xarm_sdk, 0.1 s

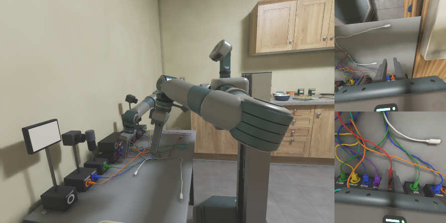R 672 173 843, 28 -2 -96, 5 100 0, 12. L 403 440 1023, 27 0 -96, 0 100 0, 23. Base. Camera 236 1039 1301, 17 -96 -20, -99 -16 -6
right.set_servo_cartesian([672.2, 172.9, 842.6, -179.9, 16.0, 176.9])
right.set_gripper_position(80)
left.set_servo_cartesian([402.9, 440.0, 1022.7, 179.9, 15.8, 179.8])
left.set_gripper_position(156)
base.move(0.0, 0.0, 0.0)

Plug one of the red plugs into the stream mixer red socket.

right.set_servo_cartesian([675.7, 172.2, 841.2, -179.9, 16.0, 176.9])
right.set_gripper_position(3)
left.set_servo_cartesian([403.1, 440.1, 1022.6, 179.9, 15.7, 179.8])
base.move(-0.1, 0.0, 0.0)
